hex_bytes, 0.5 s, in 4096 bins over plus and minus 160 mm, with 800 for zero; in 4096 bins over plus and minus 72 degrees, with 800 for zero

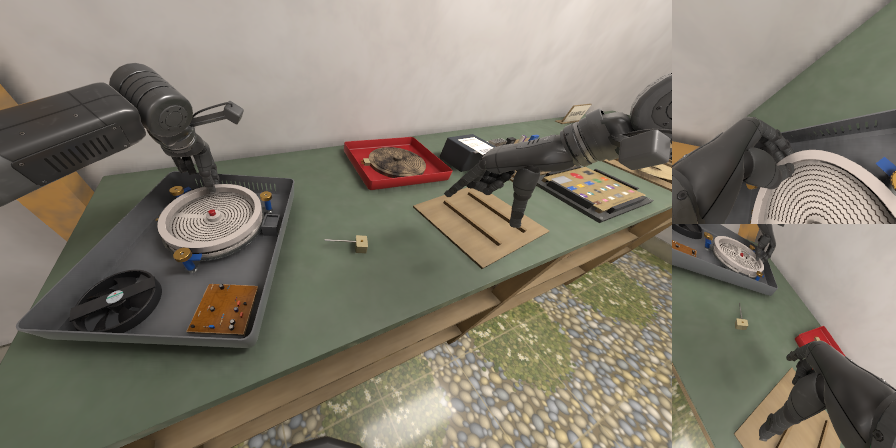R 280 249 314, 0 100 0, -75 0 66, 71, tips 15 -12 123, 16 105 124, 6 43 75, -10 40 66, -22 39 59. L -270 320 432, 4 100 -8, 40 -9 -91, 6, tips 14 -37 124, 24 -58 126, 6 -58 125, -10 -42 56, -22 -42 51. Base. Head -12 28. Camera 385, 4 70 71, 100 -6 0

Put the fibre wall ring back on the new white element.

8008008008008008004148008008008008008008008008008008008008008008007F47FC840800800800FFF800800800800800800800800800800800800800800800800800800800800
